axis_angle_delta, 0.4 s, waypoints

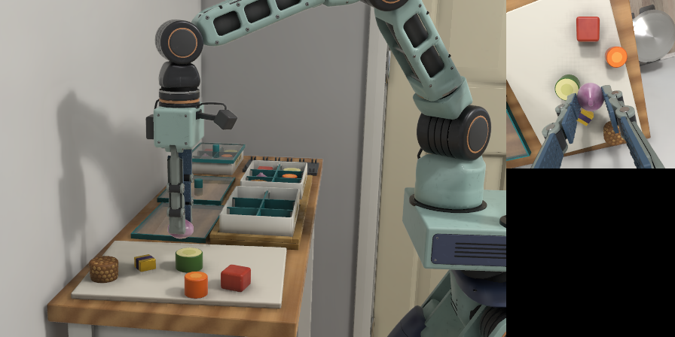R 519 277 120, 0 0 -100, 6 100 0, 36. Base. Camera 333 1313 459, 6 -97 -24, -100 -7 1

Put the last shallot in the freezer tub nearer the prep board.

position: -3.7 -13.9 0.0; rotation: -0.33 0.94 0.05 0.2; gripper: 2.9
